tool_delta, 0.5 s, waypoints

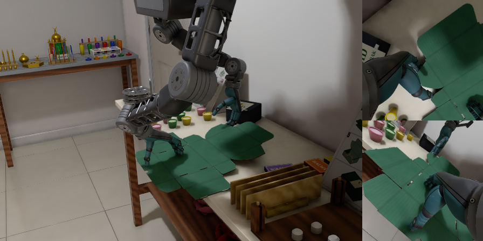R -100 618 1286, 9 100 4, 82 -9 56, 96, tips 15 -18 120, 21 111 121, 4 113 121, -12 112 118. L 133 556 1479, -70 60 -39, -60 -79 -14, 70, tips 15 -4 124, 21 -89 125, 4 -89 125, -12 -90 122. Base. Camera 1427, -2 35 94, 100 5 0

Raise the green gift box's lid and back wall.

R500502503515502499500t500500500i500500500m501499502r500500500 L504567495525511512499t500500500i500501500m500500500r500499500 B500500500
